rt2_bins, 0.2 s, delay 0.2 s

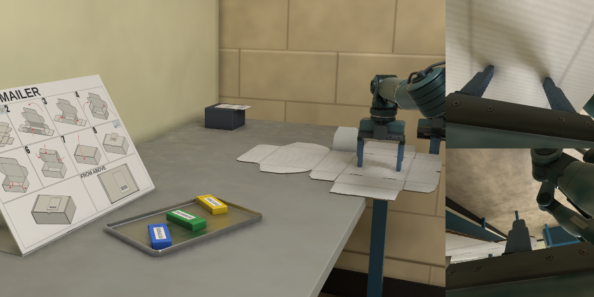R 246 -254 -12, 8 66 -75, -99 10 -1, 0. L 396 -27 15, 1 0 -100, -100 9 -1, 89. Base. Camera 374 1491 416, 28 -93 -24, -96 -29 0

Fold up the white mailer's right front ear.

0 130 133 147 128 128 128 254 128 128 128 128 128 128 47 128 128 128
